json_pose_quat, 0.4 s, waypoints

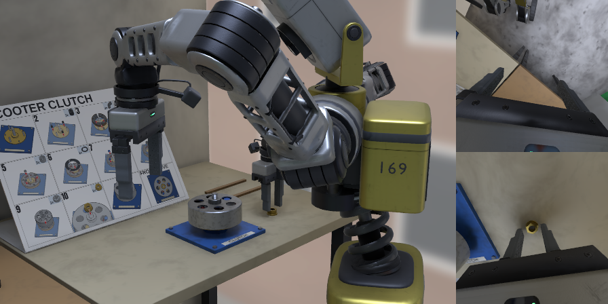R 234 -383 29, 0 0 -100, -48 -88 0, 36. L 319 248 297, 0 0 -100, 0 100 0, 110. Base. Camera -76 1138 618, 26 -92 -28, -96 -27 -1
{"right": {"position": [0.234, -0.383, 0.029], "rotation": [0.001, -0.969, 0.246, -0.001], "gripper": 0.036}, "left": {"position": [0.319, 0.248, 0.297], "rotation": [0.000, 0.000, -1.000, 0.000], "gripper": 0.110}, "base": [0.000, 0.000, 0.000]}

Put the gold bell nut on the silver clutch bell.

{"right": {"position": [0.235, -0.384, 0.019], "rotation": [0.001, -0.969, 0.246, -0.002]}}
